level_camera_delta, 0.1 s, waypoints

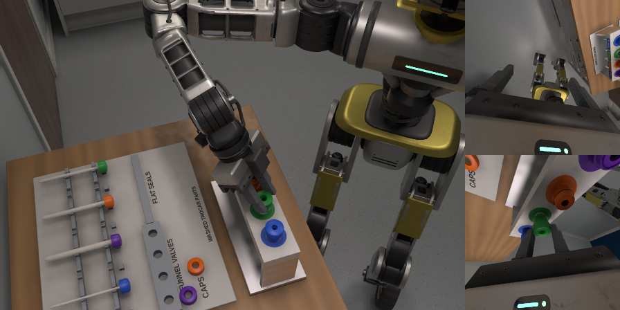R 56 743 484, 44 87 -23, 45 0 89, 33. L 414 528 417, 0 100 0, -93 0 37, 110. Base. Camera 910, 0 79 62, 100 0 0

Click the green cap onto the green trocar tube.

R500508500500499500468 L501500500 B500500500
